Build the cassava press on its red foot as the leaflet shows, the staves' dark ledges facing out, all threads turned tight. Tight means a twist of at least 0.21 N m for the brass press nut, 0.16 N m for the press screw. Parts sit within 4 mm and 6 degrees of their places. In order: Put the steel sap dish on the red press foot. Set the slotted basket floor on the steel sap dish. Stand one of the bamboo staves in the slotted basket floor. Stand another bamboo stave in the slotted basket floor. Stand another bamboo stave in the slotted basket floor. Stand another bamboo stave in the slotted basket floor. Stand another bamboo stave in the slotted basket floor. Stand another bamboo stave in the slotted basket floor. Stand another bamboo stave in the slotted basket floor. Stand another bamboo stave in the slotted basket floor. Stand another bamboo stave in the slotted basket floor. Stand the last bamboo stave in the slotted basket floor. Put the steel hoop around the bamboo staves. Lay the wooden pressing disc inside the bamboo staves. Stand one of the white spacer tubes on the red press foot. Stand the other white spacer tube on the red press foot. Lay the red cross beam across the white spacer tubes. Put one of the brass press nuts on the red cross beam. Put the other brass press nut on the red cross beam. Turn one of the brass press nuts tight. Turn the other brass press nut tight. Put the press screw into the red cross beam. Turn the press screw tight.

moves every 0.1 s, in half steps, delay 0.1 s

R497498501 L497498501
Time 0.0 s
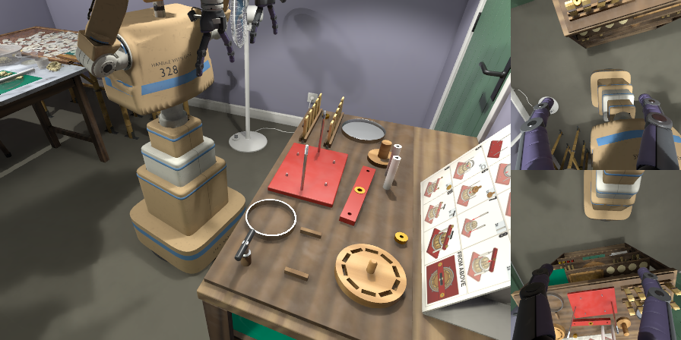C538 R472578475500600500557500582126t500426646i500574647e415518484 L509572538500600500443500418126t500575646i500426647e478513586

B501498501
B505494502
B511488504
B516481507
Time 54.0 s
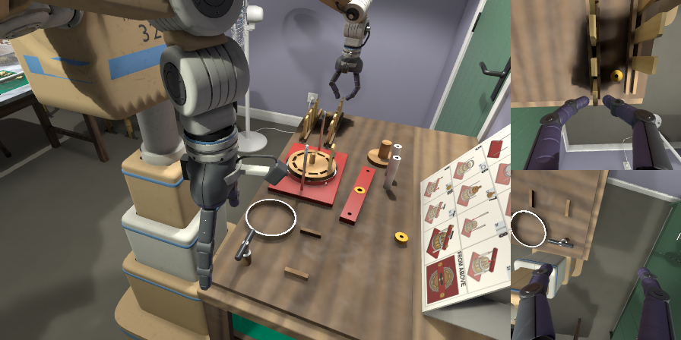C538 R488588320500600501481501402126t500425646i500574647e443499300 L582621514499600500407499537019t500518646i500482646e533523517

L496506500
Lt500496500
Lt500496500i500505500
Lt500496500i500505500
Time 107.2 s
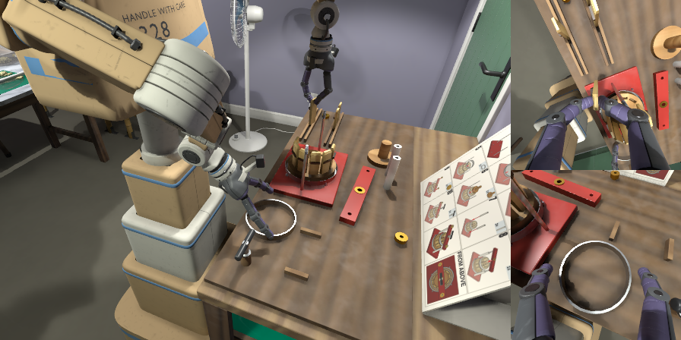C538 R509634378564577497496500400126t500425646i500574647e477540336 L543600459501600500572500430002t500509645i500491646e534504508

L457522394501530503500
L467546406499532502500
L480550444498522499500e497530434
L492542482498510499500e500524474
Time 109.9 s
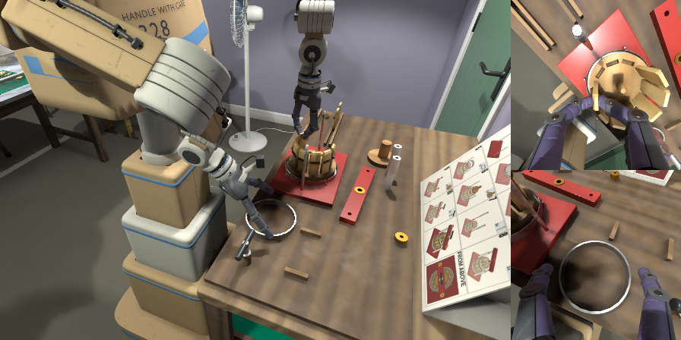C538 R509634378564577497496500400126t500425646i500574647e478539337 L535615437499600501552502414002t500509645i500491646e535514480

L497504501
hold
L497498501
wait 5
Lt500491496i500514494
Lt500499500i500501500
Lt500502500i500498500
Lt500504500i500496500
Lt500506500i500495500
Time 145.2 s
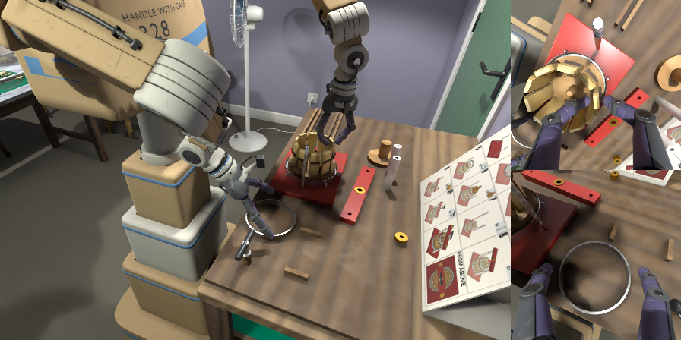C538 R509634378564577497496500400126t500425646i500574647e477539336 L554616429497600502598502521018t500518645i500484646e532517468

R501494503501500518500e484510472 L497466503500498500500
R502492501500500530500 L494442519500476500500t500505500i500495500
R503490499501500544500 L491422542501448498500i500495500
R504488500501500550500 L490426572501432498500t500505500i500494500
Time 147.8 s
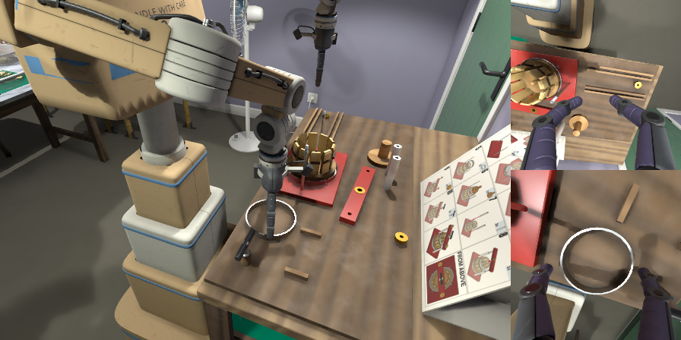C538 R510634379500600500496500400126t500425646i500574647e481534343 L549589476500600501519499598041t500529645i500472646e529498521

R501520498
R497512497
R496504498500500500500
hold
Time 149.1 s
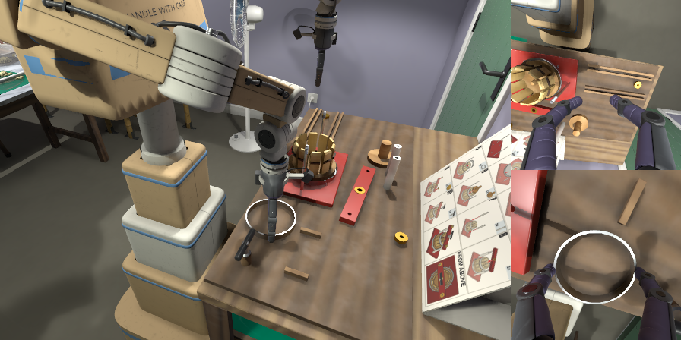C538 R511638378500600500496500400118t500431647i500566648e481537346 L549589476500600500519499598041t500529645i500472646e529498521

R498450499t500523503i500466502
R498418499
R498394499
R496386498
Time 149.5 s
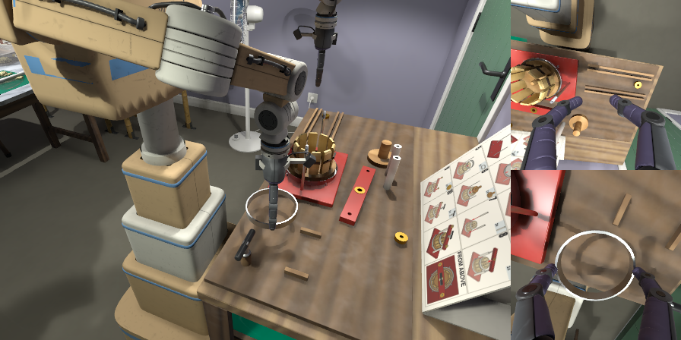C538 R511625378500600500496500400108t500436648i500560649e482530342 L549589476500600501519499598041t500529645i500472646e529498521

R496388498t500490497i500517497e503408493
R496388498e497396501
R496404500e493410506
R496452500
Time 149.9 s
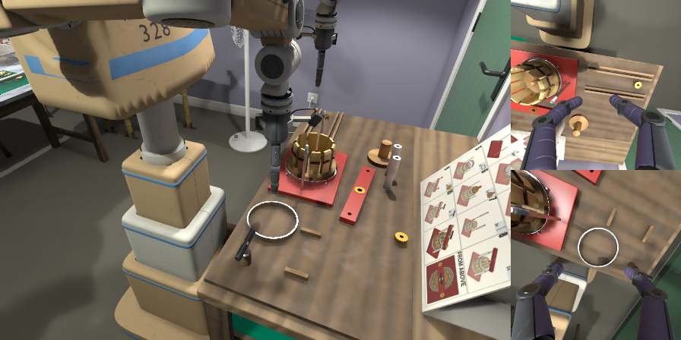C538 R511601378501600500496500400102t500438647i500557649e482510339 L549589476500600501519499598041t500529645i500472646e529498521

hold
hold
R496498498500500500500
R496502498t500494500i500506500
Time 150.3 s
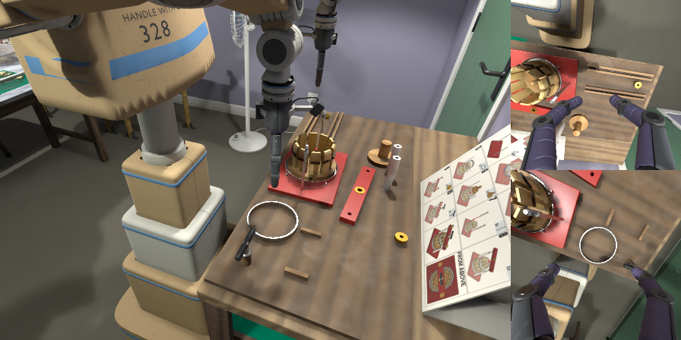C538 R511598378500600500495500400111t500436646i500563647e481505340 L549589476500600501519499598041t500529645i500472646e529498521

R496516498
R497538497t500493500i500507500
R498560495t500496500
R499576493t500496500i500504500
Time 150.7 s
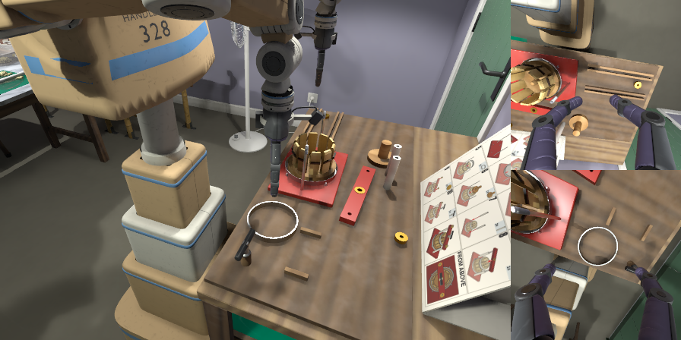C538 R511604378500600500496500400125t500429646i500571647e482508340 L549589476500600500519499598041t500529645i500472646e529498521

R499580493
R498580495501500498500
R498580495
R498574495
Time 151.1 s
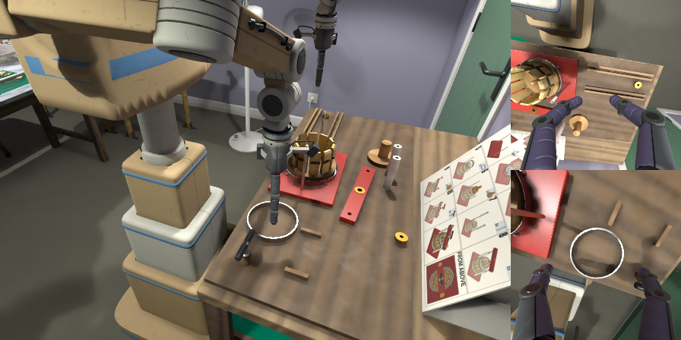C538 R511622377499600500496500400126t500426646i500574647e483520342 L549589476500600501519499598041t500529645i500472646e529498521

R498556495
R497534497
hold
hold
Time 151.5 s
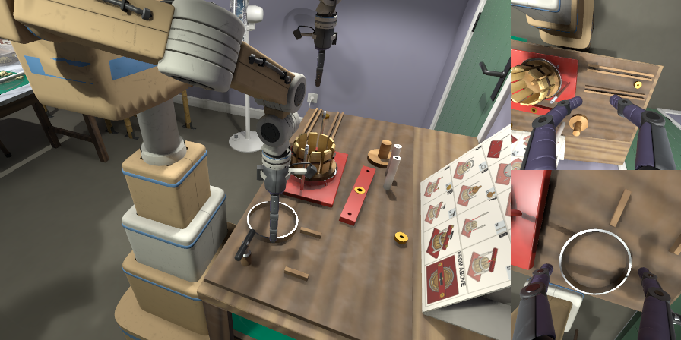C538 R511634376500600500496500400126t500426646i500574647e483530345 L549589476500600500519499598041t500529645i500472646e529498521

hold
hold
R497512501
R497524501502500501500
R498522499
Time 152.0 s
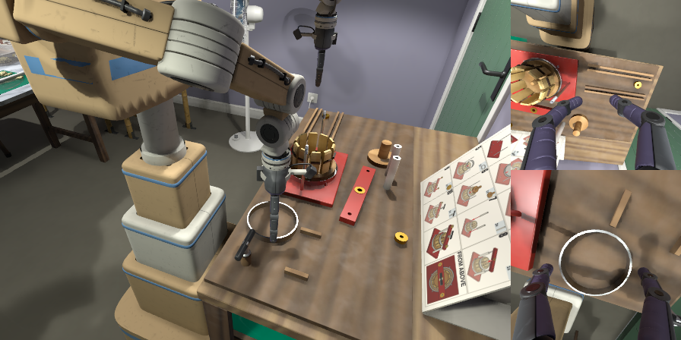C538 R511635376500600500496500400126t500426646i500574647e483531345 L549589476500600501519499598041t500529645i500472646e529498521

R498512499
R496506500
hold
hold
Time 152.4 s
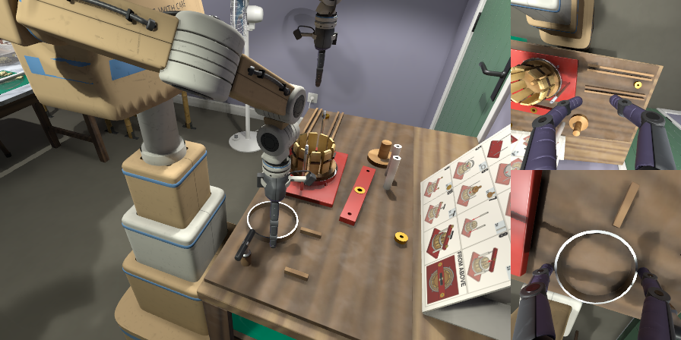C538 R511639376499600501496501400126t500426646i500574647e482534346 L549589476500600501519499598041t500529645i500472646e529498521

Rt500505500i500494500
Rt500506501i500497501
Rt500509503i500487504
Rt500503499i500497499
Rt500498499i500501499
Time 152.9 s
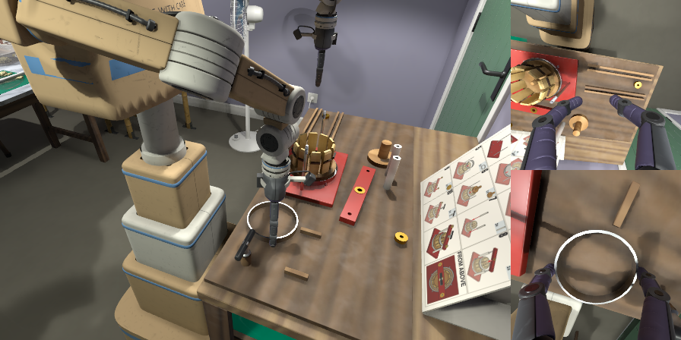C538 R511639376500600501496501400121t500432648i500569648e482534346 L549589476500600501519499598041t500529645i500472646e529498521

Rt500506501i500490502
R498496499t500516504i500477505
Rt500522504i500467505
R498494499
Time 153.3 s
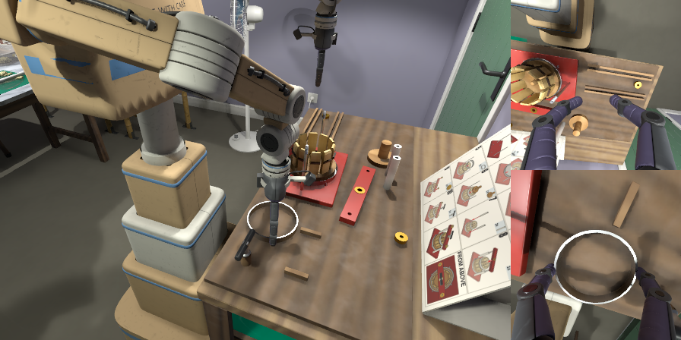C538 R511639376500600501496501400119t500432647i500567648e482533346 L549589476500600501519499598041t500529645i500472646e529498521

R496482498t500522503i500467503
R496462498
R498428499
R496398498
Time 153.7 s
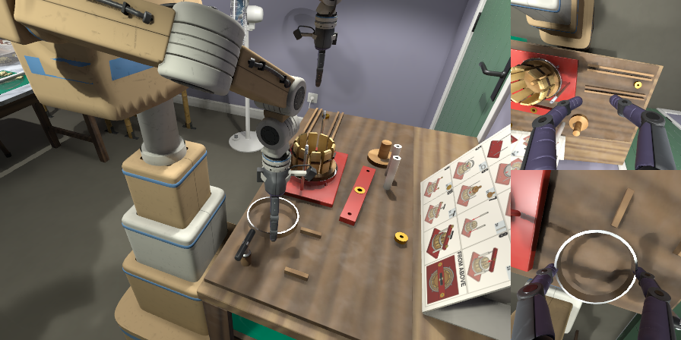C538 R512635377500600501496501400117t500433647i500567648e482531345 L549589476500600501519499598041t500529645i500472646e529498521

R496384498
R496384498
R497384497
R497388497
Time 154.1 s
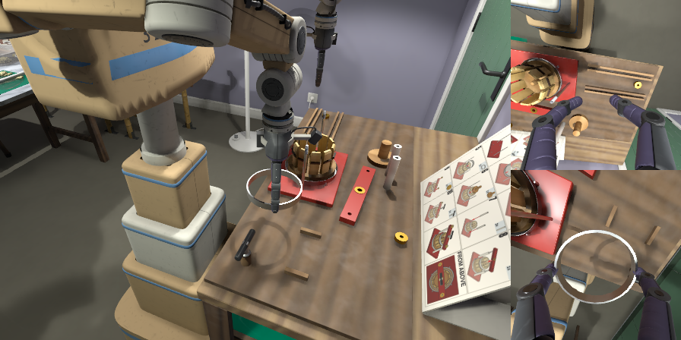C538 R512609376501600501496501400117t500433647i500567648e482515339 L549589476500600501519499598041t500529645i500472646e529498521

R496414498
R496440500
R496470498
hold
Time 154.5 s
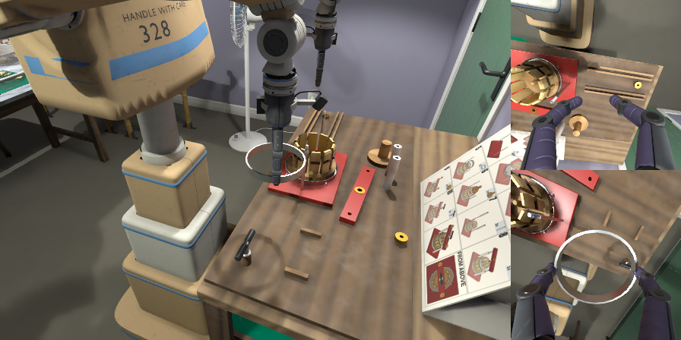C538 R512593376500600501496501400117t500433647i500567648e480503337 L549589476500600500519499598041t500529645i500472646e529498521

hold
hold
hold
B500501501
B496505509
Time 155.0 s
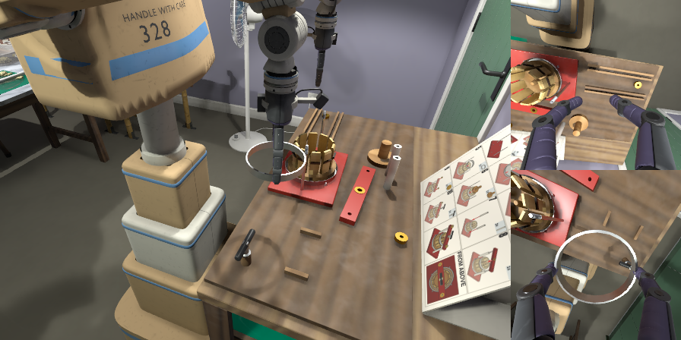C538 R511592376500600501495501400117t500433647i500567648e479502338 L549589476500600501519499598041t500529645i500472646e529498521

R497496501 B490512524
B484520539
B478526552
B473531562
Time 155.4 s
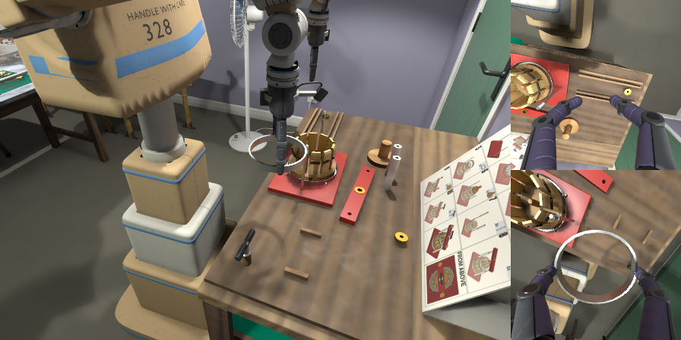C538 R513592387500600501502501400117t500433647i500567648e484502347 L544589488500600501512499599041t500529645i500472646e521498533

B472532566
B472532565
B474530561
R498498495 B479525549
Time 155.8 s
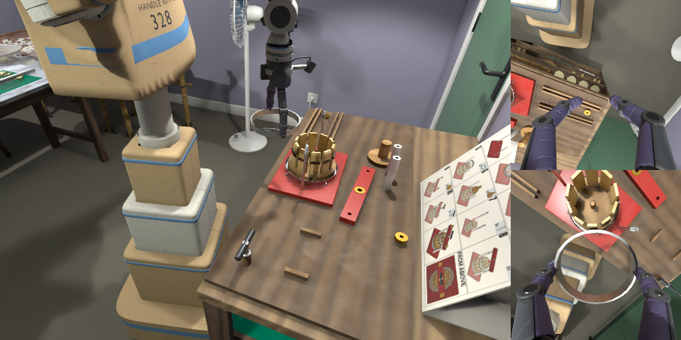C538 R513592417500600500519500402117t500433647i500567648e492502375 L526589522500600500495500600041t500529645i500472646e492498565

B485518535
B493509518
B500504511
B506505517
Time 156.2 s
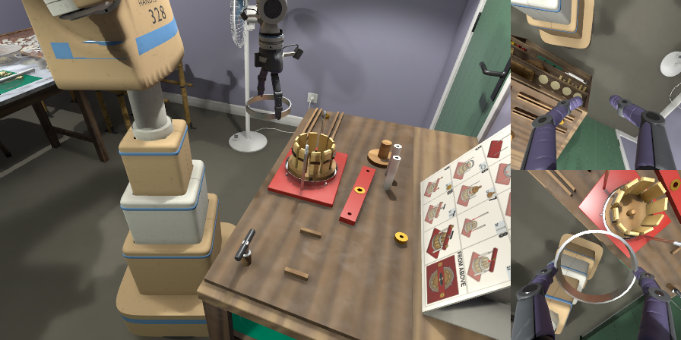C538 R510592440500600500532500405117t500433647i500567648e495502391 L509589546500600500482500598041t500529645i500472646e475498580

B512508532
B517512547
B520515557
B523517563
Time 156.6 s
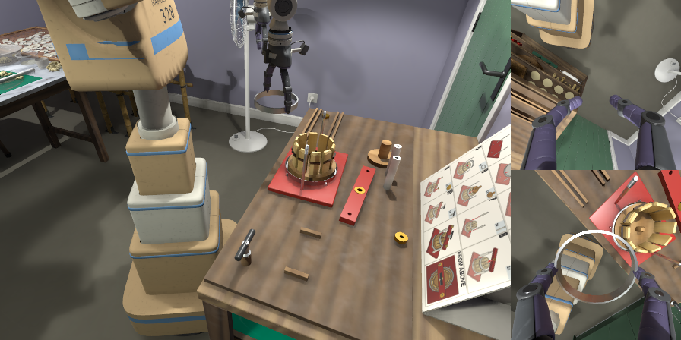C538 R517592451499600501541501409117t500433647i500567648e506502404 L505589557500600501473499596041t500529645i500472646e467499589

B524518566
B522517563
B518515554
B515512544
